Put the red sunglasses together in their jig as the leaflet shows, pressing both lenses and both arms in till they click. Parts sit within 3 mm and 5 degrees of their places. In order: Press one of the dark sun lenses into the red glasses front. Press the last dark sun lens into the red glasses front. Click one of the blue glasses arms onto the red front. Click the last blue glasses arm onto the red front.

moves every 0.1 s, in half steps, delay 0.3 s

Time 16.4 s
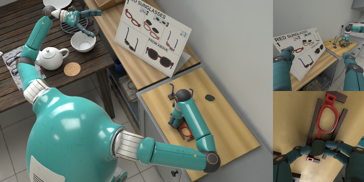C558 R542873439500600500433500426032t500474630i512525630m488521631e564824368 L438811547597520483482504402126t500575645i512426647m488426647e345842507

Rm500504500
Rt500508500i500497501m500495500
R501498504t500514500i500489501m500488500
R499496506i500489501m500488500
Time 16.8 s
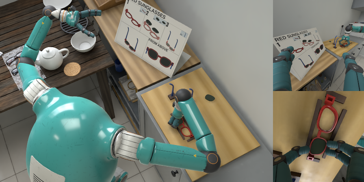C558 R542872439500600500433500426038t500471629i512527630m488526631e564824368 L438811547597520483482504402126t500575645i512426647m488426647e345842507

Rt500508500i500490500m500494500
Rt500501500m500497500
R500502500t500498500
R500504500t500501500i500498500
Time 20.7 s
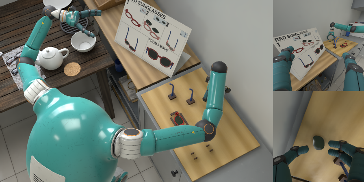C558 R585867472500600500445500417046t500468630i512531631m488531631e563822401 L438811547597520483482504402126t500575645i512426647m488426647e345843507

hold
R498506500
R498514500
R498522500500502500500
R500526500
R500526500
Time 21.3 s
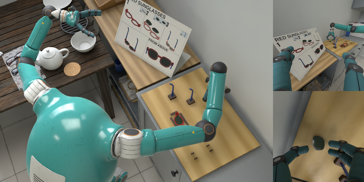C558 R584868472500600500444500417046t500468630i512531631m488531631e563823401 L438811547597520483482504402126t500575645i512426647m488426647e345843507

R500520500
R500514500
R500508500
hold
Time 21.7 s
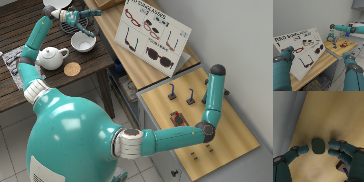C558 R584873472500600500444500417046t500468630i512531631m488531631e562825401 L438811547597520483482504402126t500575645i512426647m488426647e345843507

hold
Rt500502500i500496500m500496500
Rt500503500i500495500m500495500
Rt500505500i500495500
R500502500t500506500i500495500m500495500
Ri500495500m500495500
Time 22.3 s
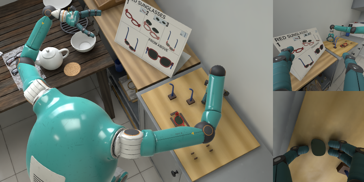C558 R584874472500600500444500417042t500469630i512529631m488528630e562826401 L438811546597520483482504402126t500575645i512426647m488426647e345843507

Ri500495500m500495500
Rt500502500i500495500m500495500
Rt500497500i500495500m500501500
Ri500495500m500501500
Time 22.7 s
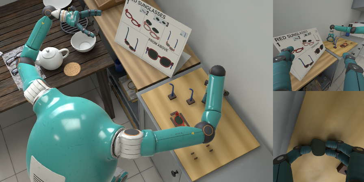C558 R584874472500600500444500417031t500475630i512523630m488523630e562826401 L438811547597520483482504402126t500575645i512426647m488426647e345843507

Rt500501499i500500499m500499499
Rt500505498i500500499m500497499
hold
Rt500503500i500499500
R500502500
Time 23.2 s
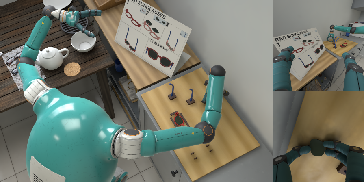C558 R584874472500600500444500417031t500473629i512520630m488522630e562826400 L438811546597520483482504402126t500575645i512426647m488426647e345843507

Ri500498500m500497500
hold
Ri500497499
Rt500503500m500497499
hold
Ri500498499
R500502500
R500498500
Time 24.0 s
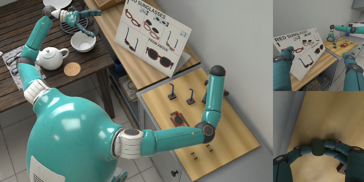C558 R584874472500600500444500417029t500475629i512520630m488521630e562826400 L438811546597520483482504402126t500575645i512426647m488426647e345843507

R500490498500502500500
R497482496500506500500
R492472491500510500500
R487468484500514500500
R476474467500518500500
